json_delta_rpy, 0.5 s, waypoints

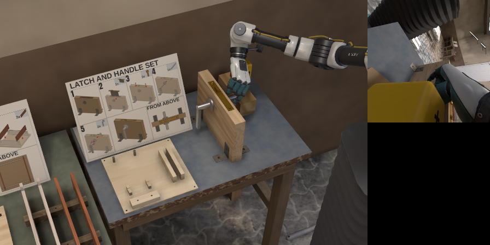R 427 -476 144, 42 21 -88, -35 93 5, 24, tips 15 19 125, 15 74 126, 7 43 74, -10 40 66, -22 39 59. Base. Camera 695 999 1498, -4 -70 -71, -100 6 0

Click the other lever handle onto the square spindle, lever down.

{"arm": {"position": {"x": -19.2, "y": -6.5, "z": 72.2}, "rotation": {"roll": 0.1, "pitch": 1.3, "yaw": 0.0}, "grip": 0.41, "thumb": {"thumb_x": 0.1, "thumb_y": -9.9, "thumb_z": 0.1}, "index": {"index_x": 0.0, "index_y": 9.4, "index_z": -0.2}, "middle": {"middle_x": -0.1, "middle_y": 0.2, "middle_z": -0.2}, "ring": {"ring_x": 0.0, "ring_y": 0.1, "ring_z": -0.1}, "little": {"little_x": 0.2, "little_y": 0.0, "little_z": 0.1}}, "base": {"forward": 0.1, "left": 0.0, "turn_left": 0.0}}
